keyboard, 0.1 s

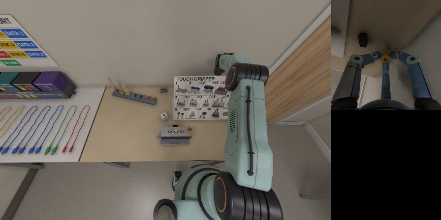R 381 665 650, 12 99 12, -3 -12 99, 19, tips 0 -19 146, 15 9 146, -14 8 146. Base. Head 0 58. Camera 705, 0 85 53, 100 0 0

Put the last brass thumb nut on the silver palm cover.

> r7 x15
